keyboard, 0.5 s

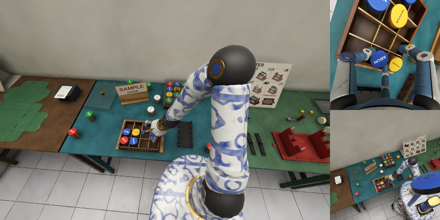R -71 719 361, -39 89 22, 12 -19 97, 55, tips 0 -33 146, 37 22 147, -25 16 147. Base. Camera 794, 0 81 58, 100 0 0

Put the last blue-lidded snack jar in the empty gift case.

> x1 thumb 0 -7 2 middle -6 9 3
